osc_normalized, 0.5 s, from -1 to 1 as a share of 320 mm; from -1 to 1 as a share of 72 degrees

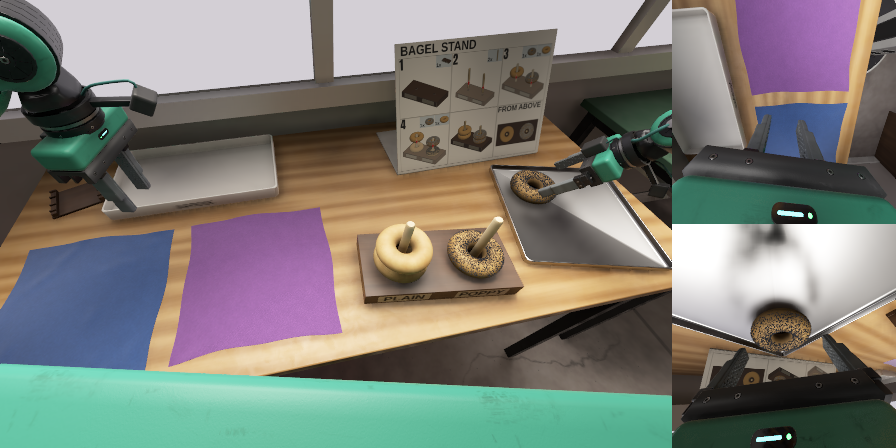R 642 -484 68, 33 42 -84, -79 62 0, 110. L 421 328 214, -1 -1 -100, -100 1 1, 38. Base. Camera 129 3 539, 60 3 -80, 4 -100 0

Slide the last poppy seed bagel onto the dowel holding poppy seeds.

[0.006, 0.003, -0.022, 0.001, -0.002, 0.000, -1.00, 0.000, 0.000, 0.000, 0.000, 0.000, 0.000, 0.32, 0.000, 0.000, 0.000]
